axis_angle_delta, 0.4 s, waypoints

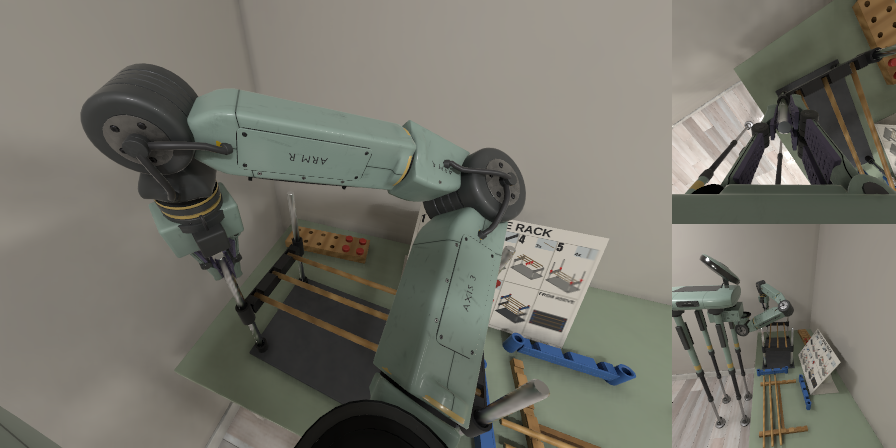R 399 289 330, 11 18 -98, 86 -51 0, 15. Base. Camera 236 29 624, 72 26 -64, 34 -94 0

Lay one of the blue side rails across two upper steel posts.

position: 0.0 0.0 0.0; gripper: 3.6
